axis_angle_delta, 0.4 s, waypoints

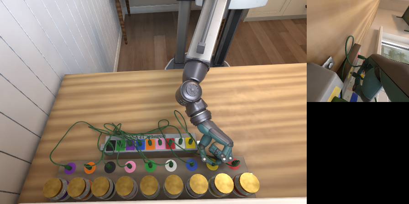R 916 -81 50, 88 -11 -46, 13 99 0, 0, tips 15 37 105, 19 56 103, 7 33 70, -8 28 64, -17 31 56. Base. Camera 1053 -217 582, -55 -11 -83, -12 99 -5

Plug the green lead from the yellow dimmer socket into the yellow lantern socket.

position: 0.0 0.0 -0.1; thumb: 0.5 2.1 -1.5; index: 0.5 -1.9 -1.4; middle: 0.0 0.0 0.0; ring: 0.0 0.0 -0.2; little: 0.0 0.0 0.1
base: 0.0 0.0 0.0
